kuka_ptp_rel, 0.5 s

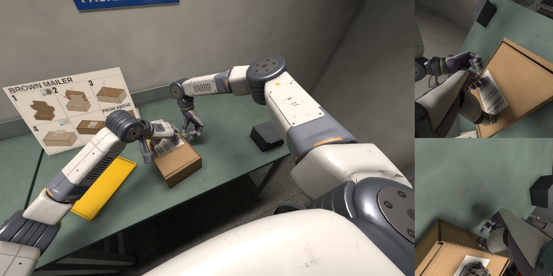R joints 92 23 -116 64 114 -87 115, 565 -150 50, -41 55 -73, -8 -81 -58, 2, tips 15 35 124, 16 60 125, 7 43 74, -10 40 67, -22 39 60. L joints 53 17 -58 100 48 -74 -22, 548 -45 98, 35 12 -93, -16 98 6, 86, tips 15 1 124, 22 -105 123, 4 -94 125, -12 -95 122, -28 -96 106. Torso joints 732. Base. Head -26 49. Camera 120 -35 580, 59 -28 -76, -44 -90 0

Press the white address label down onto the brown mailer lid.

R: PTP_REL {A1 -0.04, A2 -0.01, A3 0.00, A4 -0.07, A5 0.00, A6 0.00, A7 -0.05}
R: GRIP(8.7)
R: SET_thumb({thumb_x -0.5, thumb_y -0.1, thumb_z 1.1})
L: PTP_REL {A1 0.49, A2 -1.90, A3 -0.54, A4 -1.73, A5 -0.71, A6 0.13, A7 0.34}
L: GRIP(82.0)
L: SET_index({index_x -0.6, index_y 10.0, index_z 3.3})
